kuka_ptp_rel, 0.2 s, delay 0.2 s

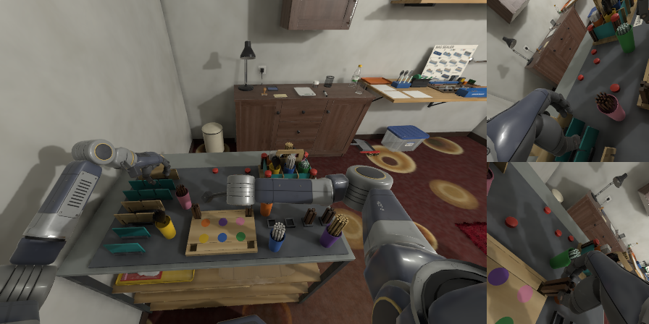R joints 25 74 -94 103 35 -97 79, 485 -91 115, -3 -21 -98, 99 -11 -1, 19, tips 15 29 124, 24 63 125, 6 63 125, -10 42 56, -22 42 51. L joints 43 62 -55 75 64 -74 -27, 614 229 163, 8 3 -100, -74 67 -4, 40, tips 15 -19 125, 24 -74 125, 7 -74 125, -10 -40 66, -22 -39 59. Torso joints 600. Base. Camera 117 -13 648, 73 -12 -67, -16 -99 0

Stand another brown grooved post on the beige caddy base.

R: PTP_REL {A1 -0.03, A2 -0.09, A3 -0.02, A4 -0.07, A5 -0.09, A6 0.03, A7 -0.02}
R: GRIP(4.5)
L: PTP_REL {A1 -0.98, A2 1.06, A3 0.93, A4 -3.42, A5 -3.19, A6 1.18, A7 5.95}
